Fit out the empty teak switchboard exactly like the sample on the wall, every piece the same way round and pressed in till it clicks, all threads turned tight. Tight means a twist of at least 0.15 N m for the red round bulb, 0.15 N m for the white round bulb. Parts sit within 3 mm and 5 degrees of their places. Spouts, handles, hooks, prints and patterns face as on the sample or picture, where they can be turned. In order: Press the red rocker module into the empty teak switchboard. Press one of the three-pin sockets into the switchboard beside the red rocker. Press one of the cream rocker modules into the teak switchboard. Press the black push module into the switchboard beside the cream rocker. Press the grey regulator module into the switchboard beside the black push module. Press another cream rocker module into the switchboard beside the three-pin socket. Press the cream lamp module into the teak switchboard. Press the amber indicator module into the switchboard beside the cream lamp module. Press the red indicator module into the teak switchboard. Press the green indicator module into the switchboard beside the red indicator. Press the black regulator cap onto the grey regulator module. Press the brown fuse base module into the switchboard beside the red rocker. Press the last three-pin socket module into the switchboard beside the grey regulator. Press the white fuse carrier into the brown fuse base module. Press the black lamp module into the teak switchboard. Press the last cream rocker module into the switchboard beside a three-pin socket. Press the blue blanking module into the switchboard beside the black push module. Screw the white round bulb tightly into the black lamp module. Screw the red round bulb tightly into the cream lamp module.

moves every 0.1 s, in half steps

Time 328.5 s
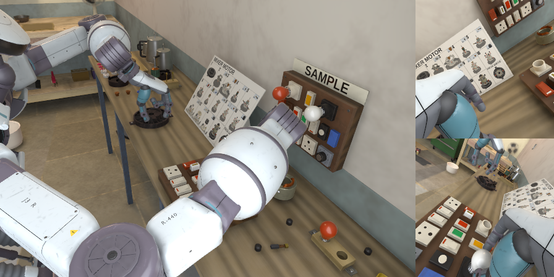C533 R529640420500600500459500591021t523530653i522586655m509556579e475600311 L459629484500600500411500454031t521477653i521407655m509445593e385582576

hold
hold
hold
R499508497500512500500t501523494i503477494
R499510497500528500500
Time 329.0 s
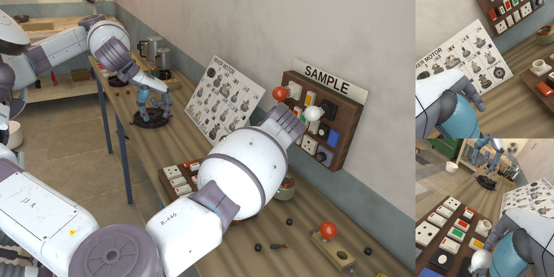C533 R529640420500600500461500592021t522530653i522586655m509556579e475600310 L459629484500600500411500454031t521477653i521407655m509445593e385582576

R499512497498556499500
R501514498499580502500t503523494e456490441
R501514498500590500500e454488442
R501514498500588500500e460490452
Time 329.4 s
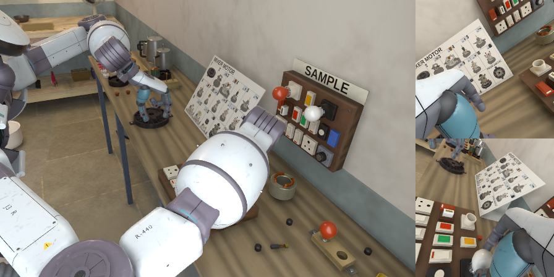C533 R529640420500600499509501600020t521530653i522587655m509556579e468598301 L458629484500600500411500454031t521477653i521407655m509445593e385582576

R501516498500584500500
R499516497500582500500
R500516500500580500500
R500516500500580500500
